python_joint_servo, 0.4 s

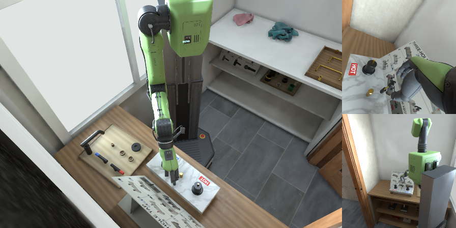R joints 10 0 99 -67 -5, 554 -156 201, 8 -5 -100, 99 6 8, 50, tips 15 15 124, 24 80 126, 6 80 125, -10 40 66. Torso joints 932. Camera 972 -188 1160, -61 6 -79, 14 99 -3
arm.servo_j([0.168, -0.002, 1.730, -1.169, -0.081])
arm.gripper.move(0.050)
arm.move_thumb(0.015, 0.015, 0.124)
arm.move_index(0.024, 0.080, 0.126)
arm.move_middle(0.006, 0.080, 0.125)
arm.move_ring(-0.010, 0.040, 0.066)
torso.move(0.932)

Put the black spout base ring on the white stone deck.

arm.servo_j([-0.063, 0.080, 1.962, -1.038, -0.118])
arm.gripper.move(0.069)
arm.move_thumb(0.015, 0.005, 0.124)
arm.move_index(0.024, 0.089, 0.126)
arm.move_middle(0.006, 0.089, 0.125)
